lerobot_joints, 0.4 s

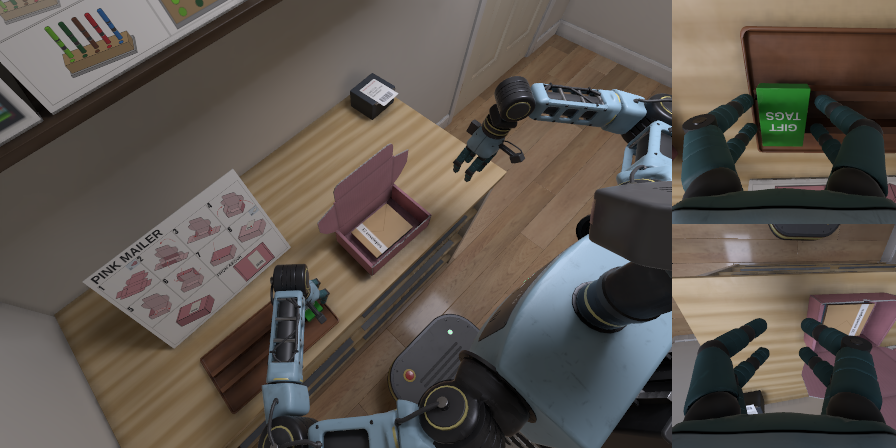R joints 43 76 -38 128 89 -91 -43, 390 -264 1001, 8 17 -98, -1 99 17, 34, tips 19 -25 130, 19 25 131, -19 26 131, -19 -25 131. L joints 47 55 -62 101 65 -86 -50, 454 265 838, 0 0 -100, 3 100 0, 63, tips 18 40 131, 19 -40 131, -19 -40 131, -19 40 131. Torso joints 719. Base. Camera 177 306 1774, 38 -25 -89, -67 -74 -8
{"right_j1.pos": 43.1, "right_j2.pos": 76.0, "right_j3.pos": -37.7, "right_j4.pos": 127.7, "right_j5.pos": 88.9, "right_j6.pos": -90.9, "right_j7.pos": -43.4, "right_grip.pos": 31, "right_thumb_x.pos": 18.9, "right_thumb_y.pos": -25.0, "right_thumb_z.pos": 130.5, "right_index_x.pos": 18.6, "right_index_y.pos": 25.5, "right_index_z.pos": 131.1, "right_middle_x.pos": -18.6, "right_middle_y.pos": 25.6, "right_middle_z.pos": 131.0, "right_ring_x.pos": -18.6, "right_ring_y.pos": -25.4, "right_ring_z.pos": 130.9, "left_j1.pos": 46.9, "left_j2.pos": 54.8, "left_j3.pos": -62.4, "left_j4.pos": 101.3, "left_j5.pos": 65.2, "left_j6.pos": -85.7, "left_j7.pos": -50.1, "left_grip.pos": 56, "left_thumb_x.pos": 18.4, "left_thumb_y.pos": 39.7, "left_thumb_z.pos": 130.9, "left_index_x.pos": 18.6, "left_index_y.pos": -39.5, "left_index_z.pos": 131.1, "left_middle_x.pos": -18.6, "left_middle_y.pos": -39.8, "left_middle_z.pos": 131.1, "left_ring_x.pos": -18.6, "left_ring_y.pos": 39.8, "left_ring_z.pos": 131.1, "t1.pos": 719.0, "forward.pos": 0.0, "left.pos": 0.0, "turn_left.pos": 0.0}

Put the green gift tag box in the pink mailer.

{"right_j1.pos": 43.2, "right_j2.pos": 75.9, "right_j3.pos": -37.7, "right_j4.pos": 127.7, "right_j5.pos": 88.9, "right_j6.pos": -90.9, "right_j7.pos": -43.4, "right_grip.pos": 31, "right_thumb_x.pos": 19.0, "right_thumb_y.pos": -25.1, "right_thumb_z.pos": 130.5, "right_index_x.pos": 18.6, "right_index_y.pos": 26.0, "right_index_z.pos": 130.6, "right_middle_x.pos": -18.6, "right_middle_y.pos": 25.7, "right_middle_z.pos": 130.6, "right_ring_x.pos": -18.6, "right_ring_y.pos": -24.7, "right_ring_z.pos": 131.2, "left_j1.pos": 46.9, "left_j2.pos": 54.8, "left_j3.pos": -62.4, "left_j4.pos": 101.3, "left_j5.pos": 65.2, "left_j6.pos": -85.7, "left_j7.pos": -50.1, "left_grip.pos": 40, "left_thumb_x.pos": 18.4, "left_thumb_y.pos": 27.7, "left_thumb_z.pos": 130.9, "left_index_x.pos": 18.6, "left_index_y.pos": -27.6, "left_index_z.pos": 131.1, "left_middle_x.pos": -18.6, "left_middle_y.pos": -27.8, "left_middle_z.pos": 131.1, "left_ring_x.pos": -18.6, "left_ring_y.pos": 27.8, "left_ring_z.pos": 131.1, "t1.pos": 719.0, "forward.pos": 0.0, "left.pos": -0.1, "turn_left.pos": 0.0}
